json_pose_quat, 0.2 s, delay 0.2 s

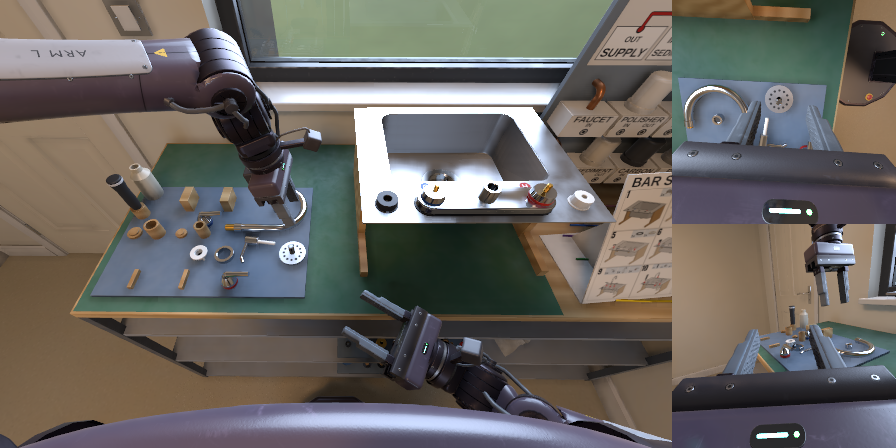R 290 -38 184, 47 86 19, 88 -47 0, 57. L 499 90 204, -1 -21 -98, -100 4 0, 52. Base. Head 0 53. Camera 128 -1 645, 60 0 -80, 0 -100 0
{"right": {"position": [0.290, -0.038, 0.184], "rotation": [0.395, -0.545, -0.327, -0.663], "gripper": 0.057}, "left": {"position": [0.499, 0.090, 0.204], "rotation": [0.076, 0.688, -0.718, 0.074], "gripper": 0.052}, "base": [0.000, 0.000, 0.000], "head": [0.001, 0.925]}

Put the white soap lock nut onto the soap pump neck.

{"right": {"position": [0.291, -0.038, 0.184]}, "left": {"position": [0.499, 0.178, 0.167], "rotation": [0.086, 0.590, -0.800, 0.063]}}
